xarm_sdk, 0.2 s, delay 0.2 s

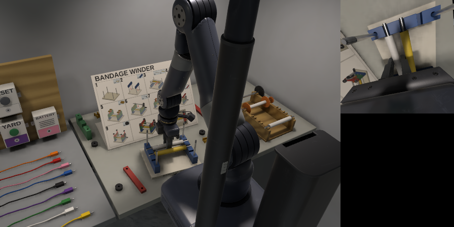R 375 33 46, 0 0 -100, -99 11 0, 21. Base. Camera -409 462 851, 71 -39 -59, -46 -89 4
arm.set_servo_cartesian([374.9, 32.6, 45.9, -180.0, -0.1, -96.6])
arm.set_gripper_position(162)
base.move(0.0, 0.0, 0.0)

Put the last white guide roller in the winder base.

arm.set_servo_cartesian([374.5, 31.2, 66.5, -179.9, -0.1, -96.6])
base.move(-0.1, -0.1, 0.0)
